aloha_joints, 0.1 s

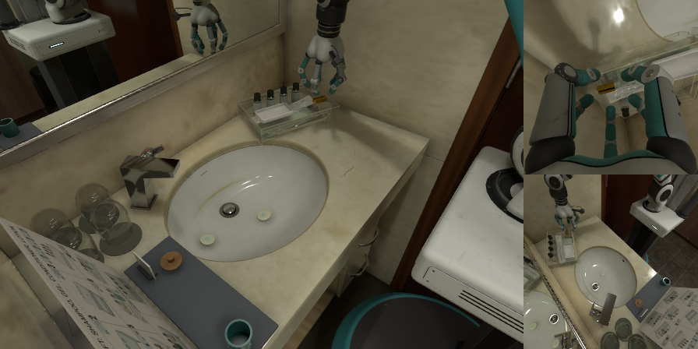R joints 22 33 90 0 54 -16, 614 -226 941, 4 -1 -100, 99 -12 4, 61, tips 0 -39 147, 36 -12 147, 23 31 147, -22 31 146, -36 -12 146. Torso joints 643. Base. Camera 150 565 1416, 50 -54 -68, -76 -65 -4
[0.389, 0.580, 1.574, 0.004, 0.940, -0.271, 0.38, 0.000, -0.039, 0.147, 0.036, -0.012, 0.147, 0.023, 0.031, 0.147, -0.022, 0.031, 0.146, -0.036, -0.012, 0.146, 0.643, 0.000, 0.000, 0.000]

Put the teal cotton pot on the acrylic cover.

[0.304, 0.478, 1.737, 0.007, 0.893, -0.319, 0.39, 0.000, -0.039, 0.147, 0.037, -0.012, 0.146, 0.023, 0.032, 0.147, -0.023, 0.031, 0.147, -0.037, -0.012, 0.146, 0.643, 0.000, 0.000, 0.000]
